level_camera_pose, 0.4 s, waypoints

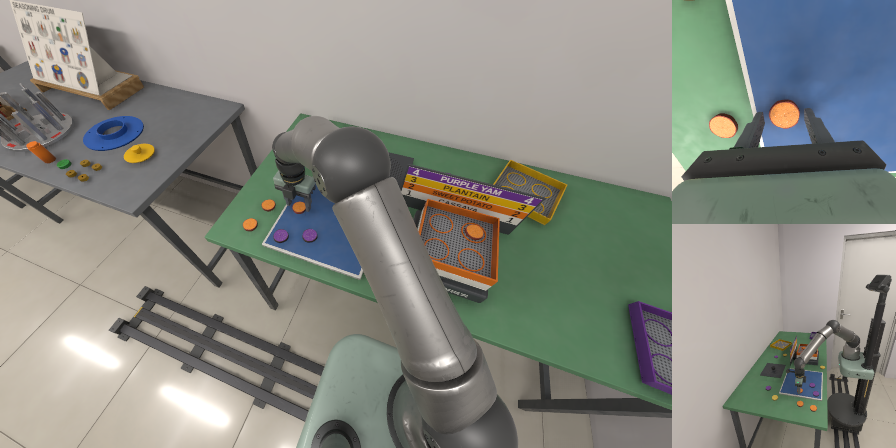R -120 653 523, 0 100 0, 93 0 -35, 58. Base. Camera 687, 0 83 56, 100 0 0
R470663381500600500593500465058 B500500500

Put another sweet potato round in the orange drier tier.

R470664381
